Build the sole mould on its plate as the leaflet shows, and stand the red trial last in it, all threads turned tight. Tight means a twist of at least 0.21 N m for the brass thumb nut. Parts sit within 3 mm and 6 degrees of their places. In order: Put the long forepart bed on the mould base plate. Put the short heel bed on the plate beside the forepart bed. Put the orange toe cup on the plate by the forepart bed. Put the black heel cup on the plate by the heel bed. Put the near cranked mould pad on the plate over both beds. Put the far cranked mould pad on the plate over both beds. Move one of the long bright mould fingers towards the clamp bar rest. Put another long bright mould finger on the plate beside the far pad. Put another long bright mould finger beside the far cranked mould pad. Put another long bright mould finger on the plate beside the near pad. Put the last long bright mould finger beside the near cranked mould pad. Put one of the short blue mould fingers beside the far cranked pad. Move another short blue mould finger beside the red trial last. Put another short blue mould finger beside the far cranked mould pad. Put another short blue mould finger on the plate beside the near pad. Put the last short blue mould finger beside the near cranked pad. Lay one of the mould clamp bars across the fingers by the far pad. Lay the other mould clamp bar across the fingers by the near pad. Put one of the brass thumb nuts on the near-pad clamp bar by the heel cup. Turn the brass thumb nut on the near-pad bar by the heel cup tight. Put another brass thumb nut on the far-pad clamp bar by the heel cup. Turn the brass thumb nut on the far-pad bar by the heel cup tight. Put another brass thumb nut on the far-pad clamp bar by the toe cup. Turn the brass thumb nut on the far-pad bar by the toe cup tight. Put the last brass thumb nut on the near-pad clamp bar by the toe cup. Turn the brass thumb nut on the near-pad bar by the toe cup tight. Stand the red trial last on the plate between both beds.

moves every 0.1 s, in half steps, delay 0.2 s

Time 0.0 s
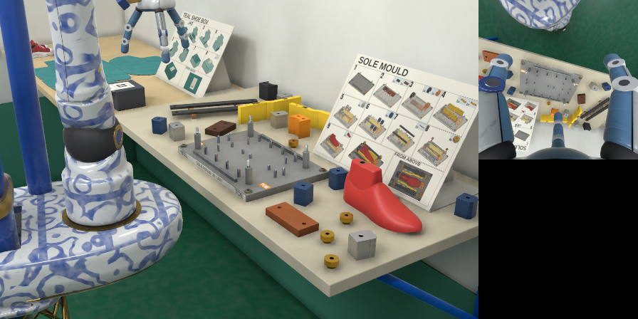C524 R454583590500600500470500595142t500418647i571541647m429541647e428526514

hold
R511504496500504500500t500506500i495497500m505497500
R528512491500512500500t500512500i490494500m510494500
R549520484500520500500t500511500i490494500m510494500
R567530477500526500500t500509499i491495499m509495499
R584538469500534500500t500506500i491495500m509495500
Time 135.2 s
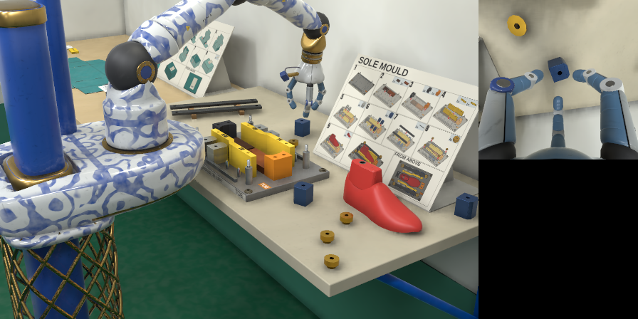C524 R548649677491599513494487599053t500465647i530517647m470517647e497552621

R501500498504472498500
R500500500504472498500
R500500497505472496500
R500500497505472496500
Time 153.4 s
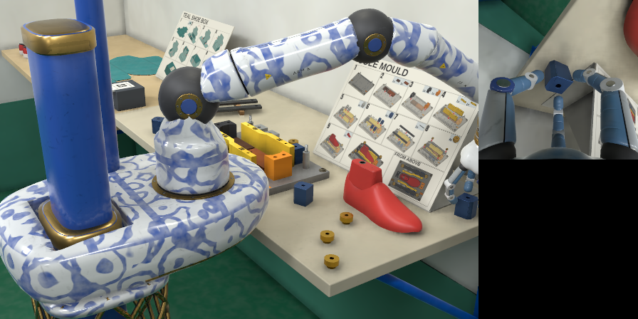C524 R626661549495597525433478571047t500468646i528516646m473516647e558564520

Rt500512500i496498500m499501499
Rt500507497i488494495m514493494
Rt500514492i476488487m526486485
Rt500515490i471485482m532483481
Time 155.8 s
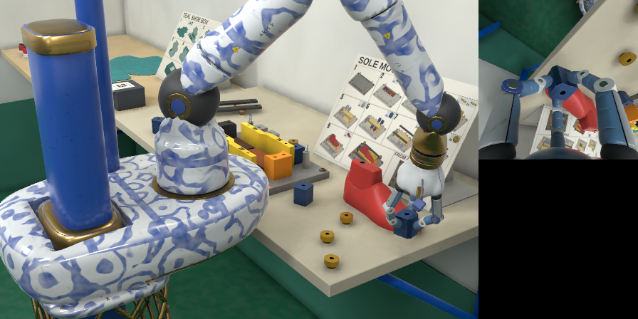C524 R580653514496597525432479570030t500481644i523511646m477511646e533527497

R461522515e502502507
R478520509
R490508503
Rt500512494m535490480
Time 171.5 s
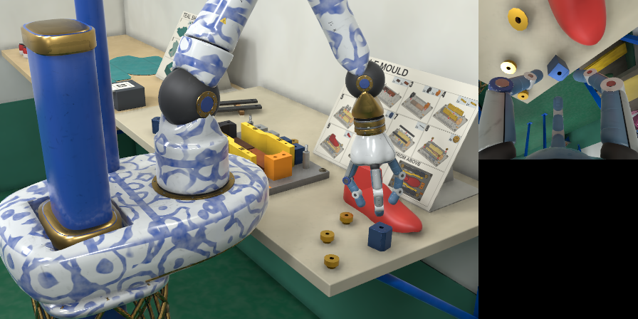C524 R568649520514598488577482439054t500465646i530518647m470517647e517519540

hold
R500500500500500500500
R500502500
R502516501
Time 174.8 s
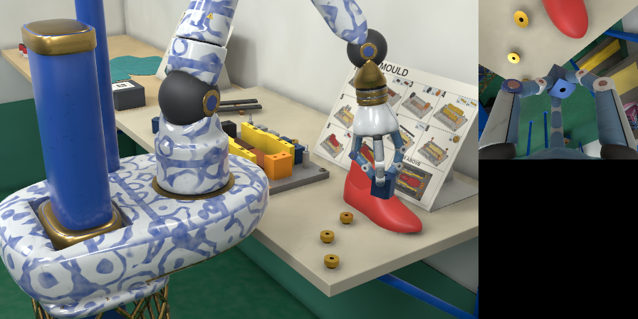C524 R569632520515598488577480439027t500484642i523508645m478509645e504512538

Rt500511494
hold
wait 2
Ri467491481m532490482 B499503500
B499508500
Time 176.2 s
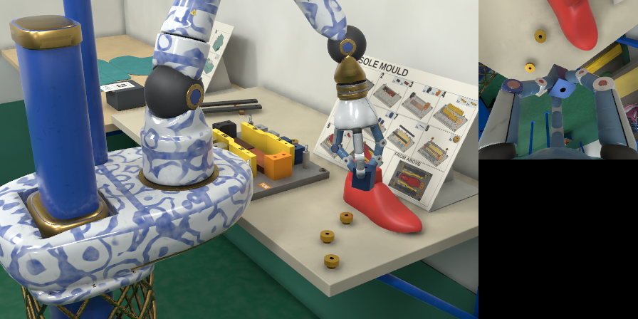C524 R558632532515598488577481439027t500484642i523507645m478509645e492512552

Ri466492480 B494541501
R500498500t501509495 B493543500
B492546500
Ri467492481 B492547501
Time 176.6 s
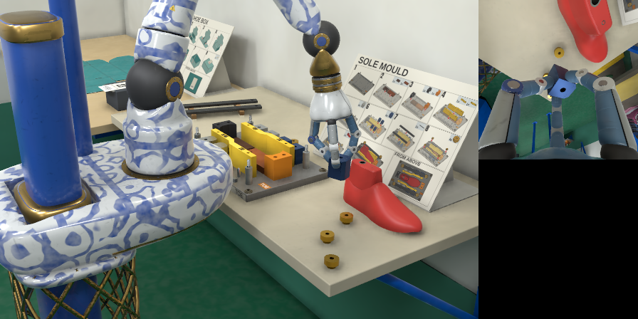C524 R547632546515598488577481440027t500484642i523508645m478509645e480512566

Rm532491481 B492548501
Ri466492480 B492549501
Rt501509496 B492551500
Rt501509496 B492550501
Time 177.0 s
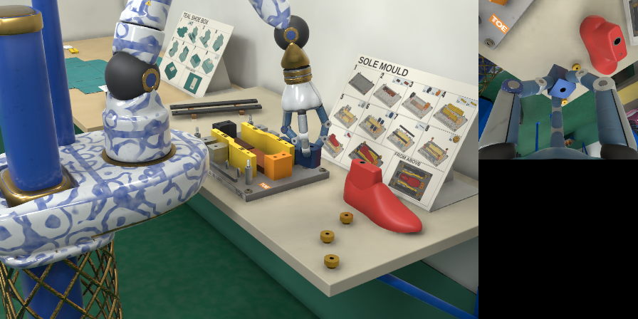C524 R533632563515598488577481440027t500484642i523508645m478509645e466512582

B492551501
B492551500
B492549501
Ri466493480 B492549501
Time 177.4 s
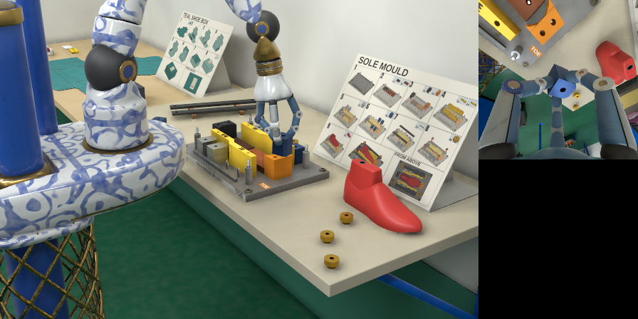C524 R519632580515598488577480440027t500484643i523508645m478509645e452512600

B493546500
Rt501508496 B493544500
Rt501508496i466493481m533491481 B493542501
Rt501508496 B493540501
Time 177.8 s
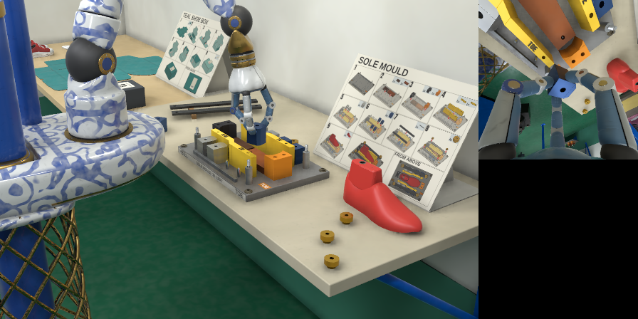C524 R505632597515598488578480440027t500484643i523508645m478509645e438512616

Rt501508496 B494537501
Rt501508496 B495534500
Rt501508496 B495530500
Rt501508496 B495527500
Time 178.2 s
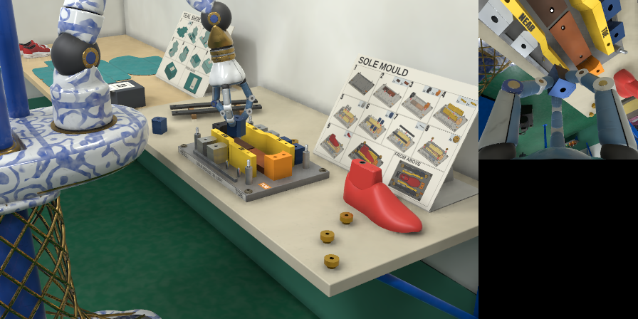C524 R493632610515598488578480440027t500484643i523508645m478509645e427512629

Rt501507496 B496524500
Rt501507496 B497520501
Rt501507496 B498515501
Rt501507496i466494480 B498510500
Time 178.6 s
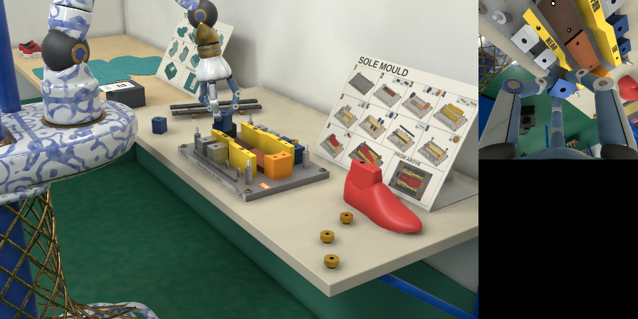C524 R486632619515598488578480440027t500483643i523508645m478509645e420512637

Rt501507497 B499507500
Rt501507497
Rt501507497
Rt501507497
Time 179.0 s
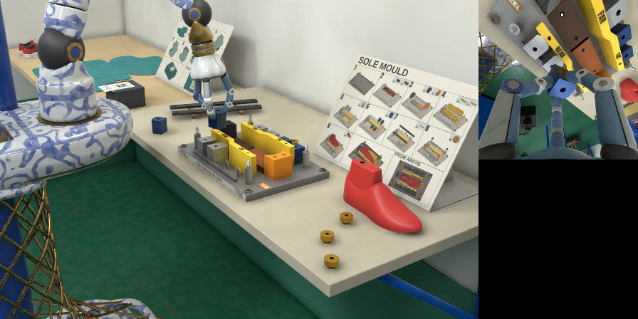C524 R483632622516598488578480440027t500483642i523508645m478509645e418512639

Rt501507497
Rt501507497
Rt501507497
Rt501507497
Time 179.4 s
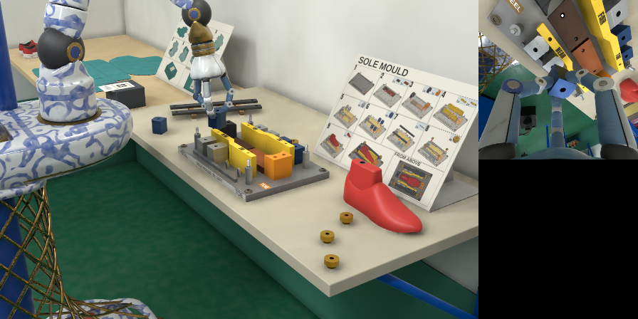C524 R483632622515598488578480440028t500483643i523508645m478509645e418512639

Rt501507497
Rt501507497i465494480
Rt501507497
R500496497500498500500t501506497
R503496490500488500500t501506497
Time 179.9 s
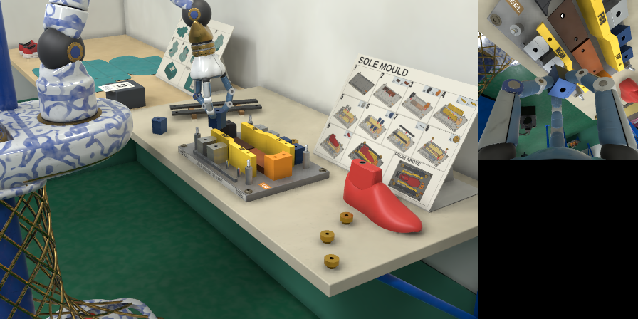C524 R483632622515598488578480440027t500483643i523508645m478509645e418512639

R506496482500476503500t501506497
R508494473500466503500t501506497m534492481
R511492466500456503500t501506497
R514490455502442504500t501506497
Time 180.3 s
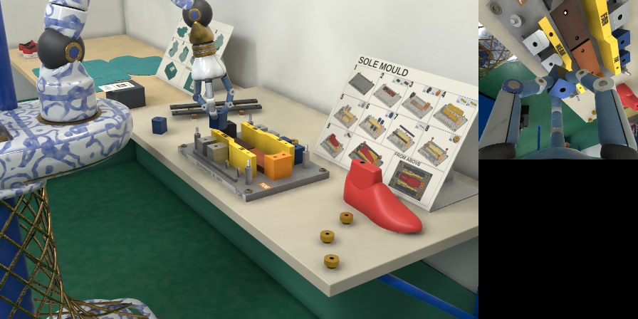C524 R484632619516598491587482454028t500483643i523508645m478509645e419511635

R518490448502430504500t501506497
R520490442502424501500t501506497
R520492442501422498500t501506497
R519498444501424498500t501506497
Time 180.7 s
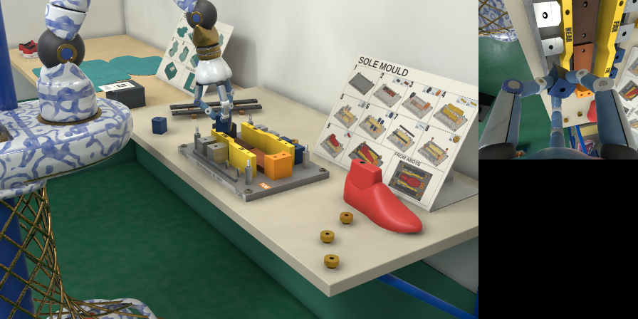C524 R488631608515599500599485502028t500483643i523508645m478509645e423510623

R518504448501432496500t501506497
R514510455502438494500t501506497
R514520460501448496500t501506497
R511544463500470497500t501505497m534493481
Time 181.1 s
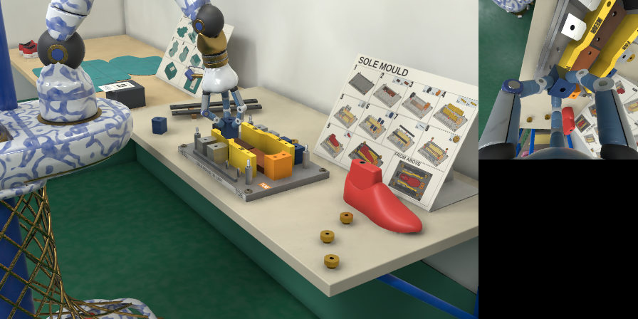C524 R492632597515598510584482551028t500483643i523508645m478509645e429512613

R509564469t501505497
R505562481t501505498
R501546493t501505498
R498522499t501505498
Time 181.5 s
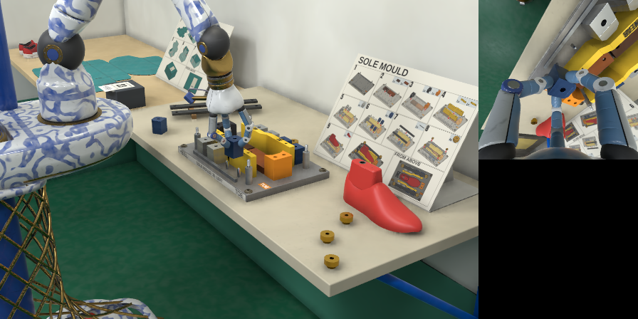C524 R494644591514598512576481562028t500483643i523508645m478509645e439519606

Rt501505498
Rt501505498
R500498500t501505498
R502500501501502498500t501505498
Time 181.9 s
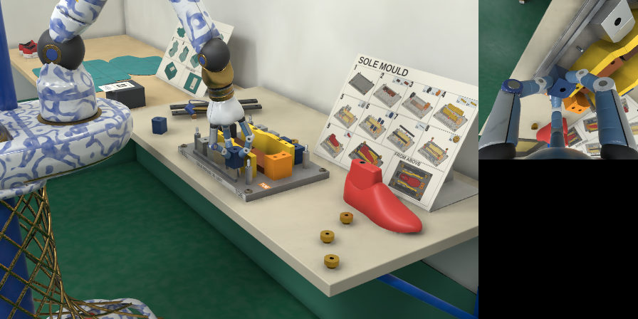C524 R494647591514598512576481562028t500483643i523508645m478509645e441520605

R505504509501512498500t501505498
R508508516501522498500t501505498
R506514512501516498500t501505498
R503518505501506498500t501505497
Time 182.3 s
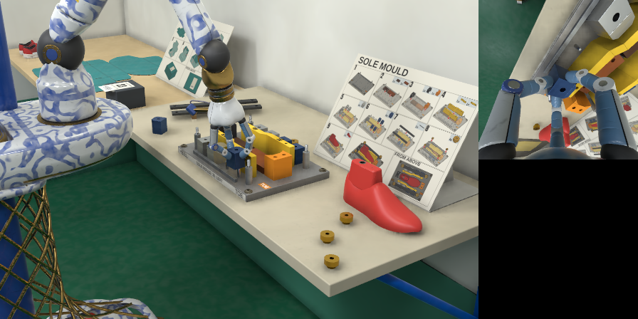C524 R495649593516598511581480555028t500483643i523508645m478509645e442521606

R502520501t501505498i465495480
R500518500500502500500t501505497
R500518500t501505498
R500514500t501505497m534494481
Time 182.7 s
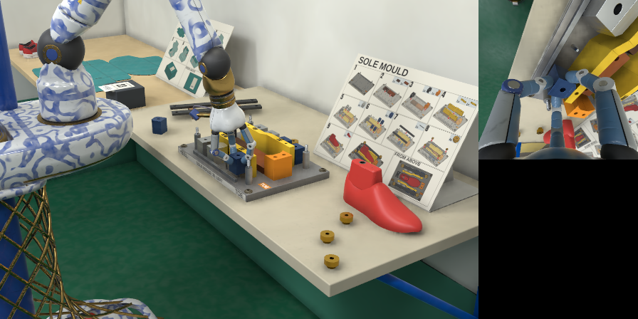C524 R496654593517598511583480552028t500483643i523508645m478509645e445524604

R498508499t501504498
Rt501504498
Rt501504498
Rt501504498
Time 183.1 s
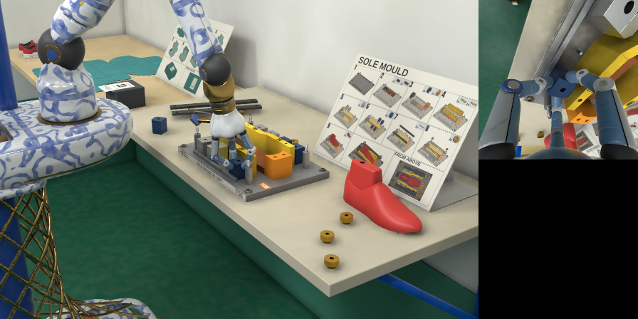C524 R496656593517598511583480552028t500483643i523508645m478510645e446525603

Rt501504498i465495479
Rt501504498
Rt501504498
R497496500t501504498
Rt501504498
Rt501504498
Rt501503499
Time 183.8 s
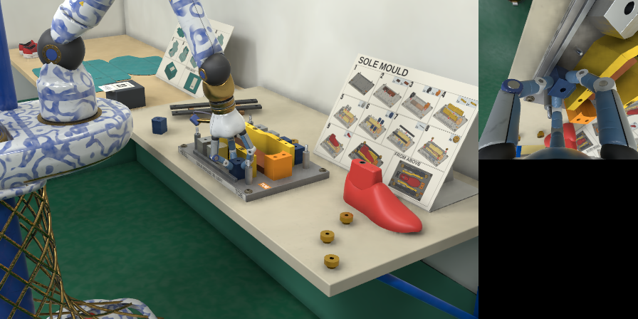C524 R496656593517598511583480552028t500483643i523508645m477510645e446525603

Rt501503499i466493480m533492482
R499498502t501502499i484495493m517497493
Rt500500499i500500501m501500500
Rt500499500i501501500m499501500
Rt500498500i501502500m499501500
Rt500498500i501502499m500501499
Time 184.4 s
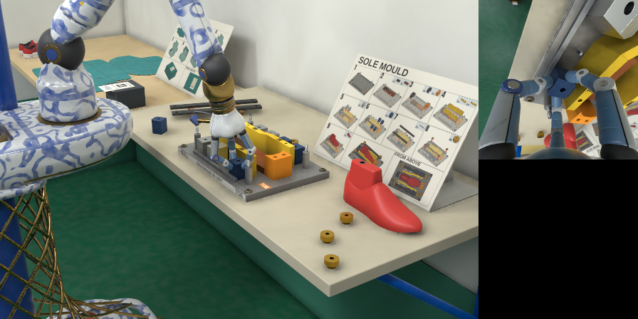C524 R496656593517598511583480552030t500482643i524508646m476510646e446525603

Rt500497500i502502499m499501499
Rt500497500i503502500m498502499
Ri502501500
hold
hold
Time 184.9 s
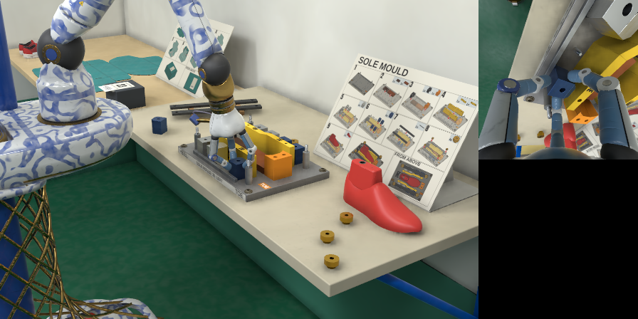C524 R496656594517598511583480552038t500478643i527511645m473513645e446525603

hold
R499480502
R496460505500498500500t500494502i502503501m498502501
R487446520500496500500t500490502i503505501m497503501
R478442538499490502500t500490503i503505501m498503501
R465450561495468503500t500493502i502504501m499503501
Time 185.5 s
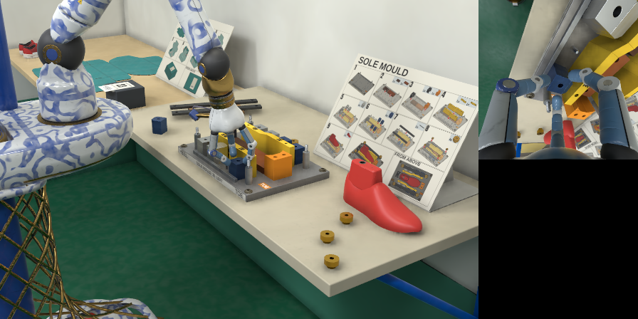C524 R495650595517598511583479553042t500475644i527512645m472514645e441520607

R450464583491442505500e450468547
R442480597492430507500t500498501
R440492603494426508500t500498500
R437498603494424508500
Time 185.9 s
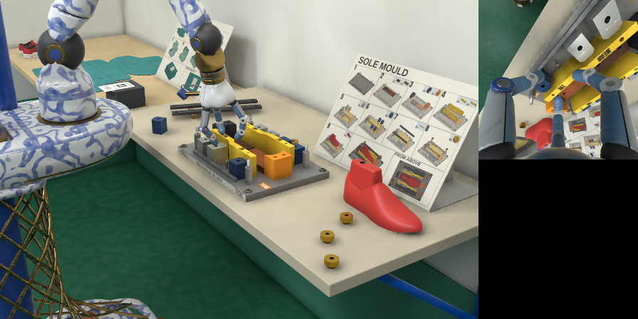C524 R486640610512599511563484576052t500467646i530517646m470517647e430513616

R438500606497424508500t500499500
R438502606499426507500
R440500603502426507500
R437500603505424506500
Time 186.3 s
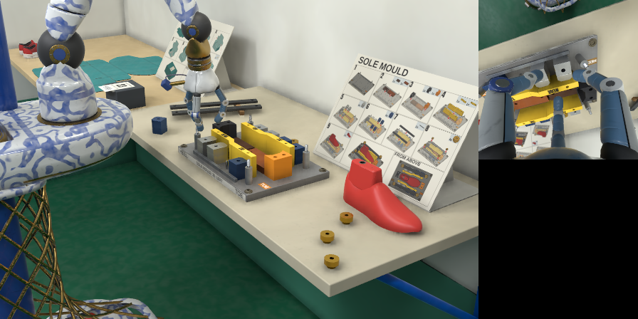C524 R472640632501599510512490599053t500465646i530517647m470517647e425511622

R436500605505426506500
R439500604507426508500
R439500604509426507500
R439502604514428508500
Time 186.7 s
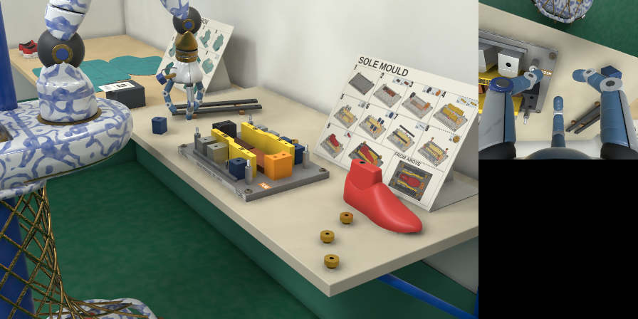C524 R458640655490599510457487589053t500465647i530517647m470517647e423511628

R441508601515430507500
R447520591513440505500e526524541
R456530572511456506500e531528542
R472536549508476503500e531528535
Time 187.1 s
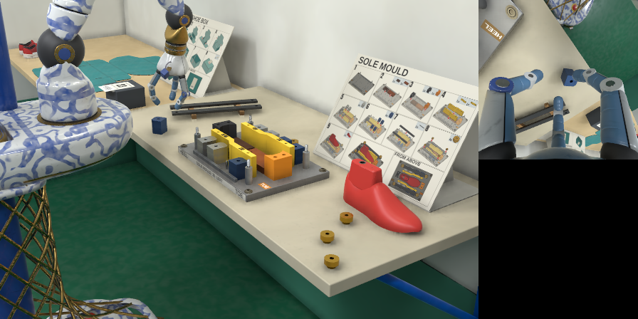C524 R445641677480598509418478553053t500465647i530517647m470517647e427515636

R487536526506492502500e527524524
R495524509
R499508502
hold
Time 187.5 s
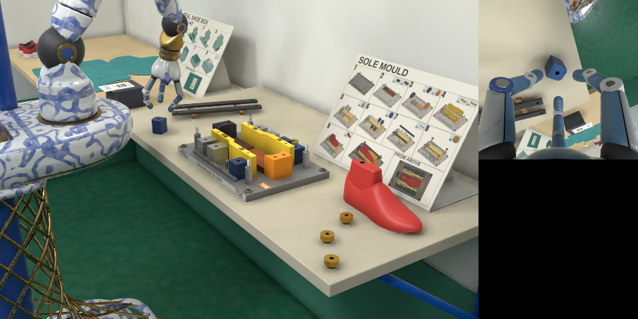C524 R439649687476597510411474538053t500465647i530517647m470517647e433520642

hold
R500518500500502500500
R499538502
R500544503498502499500
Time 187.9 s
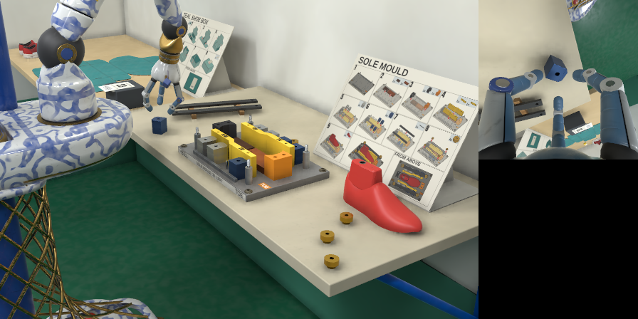C524 R439650687476597511411474538053t500465647i530517647m470517647e434521643

R500542500t500503500i497499500m502498500
R498532499t500508500i493496500m507496500
R500522500t500512500i490494500m510494500
R500510500t500512500i490494500m511494500
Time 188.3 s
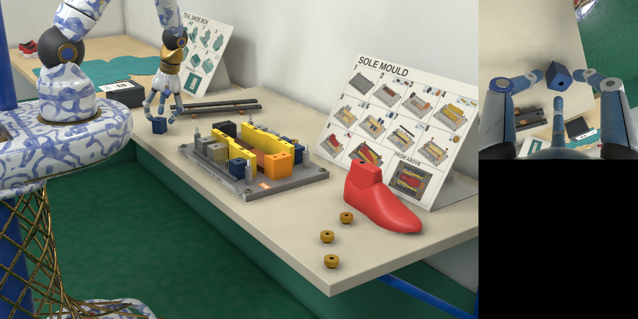C524 R439659687476597510412474539051t500466647i529516647m471517647e439526647

Rt500504500i498499500m502499500
R501500498t500502498i492496496m509496496
Rt500509494i481490489m520490489
Rt500519489i471484481m531484481
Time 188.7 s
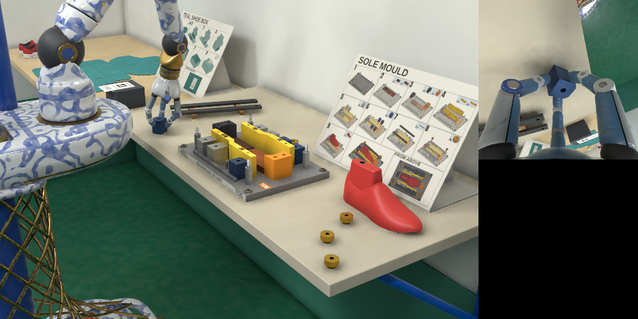C524 R439661687477597510412474539036t500477647i524512648m475513648e440527648

Rt500517490i470486481m531485480
R500488500t500515492m530487482
R500468500i470489483
R500444500
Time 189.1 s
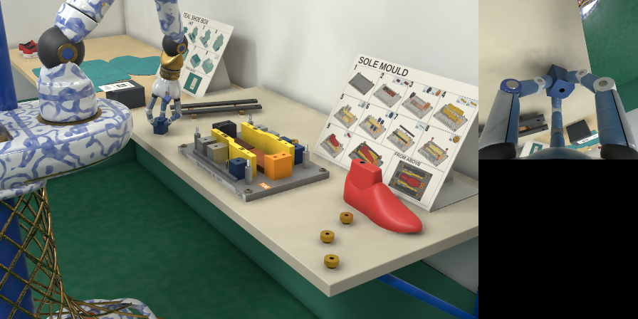C524 R439661687477597510412475539029t500482643i522508645m477510645e439527647

R498422499
R503406492
R509396482
R517402468497514500500
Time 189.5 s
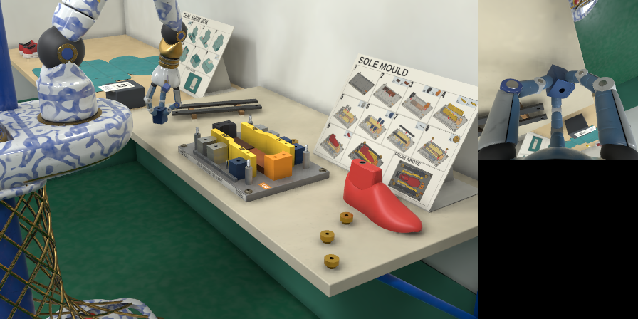C524 R439648687477597510412475539029t500482643i522508645m477509645e430517640

R527422453494536498500
R538444436491556495500
R546466419488570496500
R553482409489574494500
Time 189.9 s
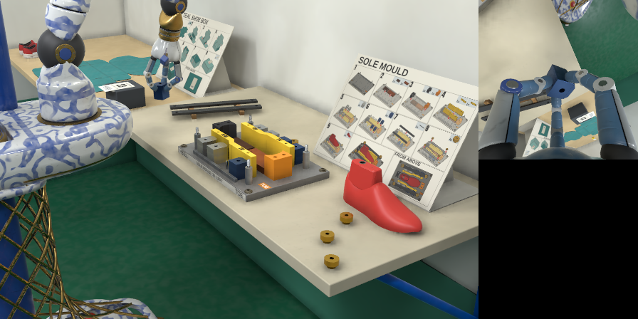C524 R444629678481598511420478556029t500482643i522508645m477509645e416508629

R555492406491574493500
R555498403492576494500
R554500405495578494500t500514493i470490483m531488482
R554498402498578493500
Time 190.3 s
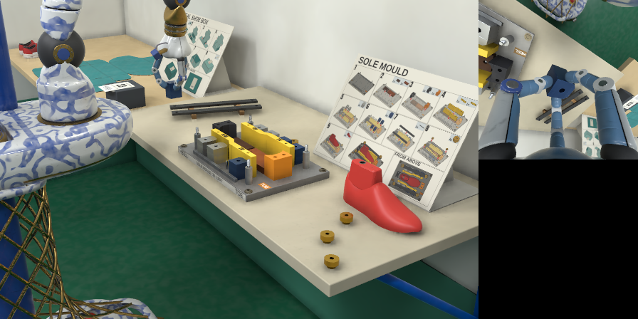C524 R455626659492599512461486591029t500482643i522508645m477509645e410506622

R555496403501576493500
R554498402502576494500
R554500405505576494500
R555502403506576492500i469491482m531488482
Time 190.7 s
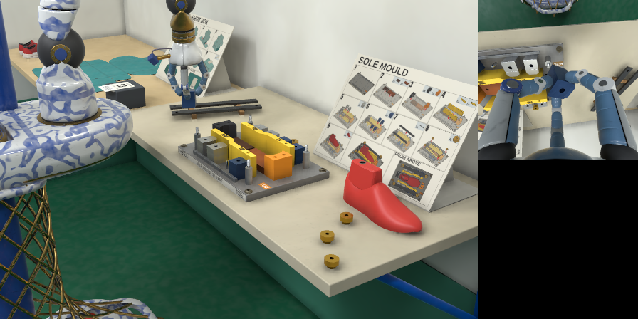C524 R467626638504599513518486597029t500482643i522508645m477510645e409505618

R554506405508576493500
R550518410509572495500
R544534420511562496500
R535552436508542496500
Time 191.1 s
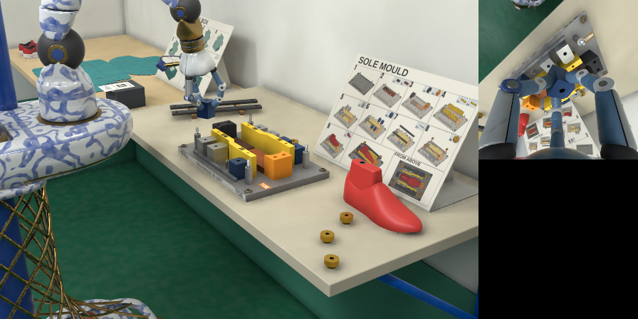C524 R479627617516598514568479571028t500482643i522508645m477510645e415507614

R526568454502520497500
R515570471
R505558487
R501536496m532489482
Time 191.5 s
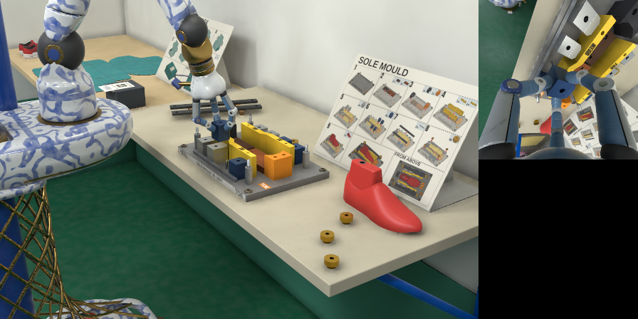C524 R486640605521597514583475549028t500482643i522509645m477510645e430513608

R500514500
hold
hold
hold
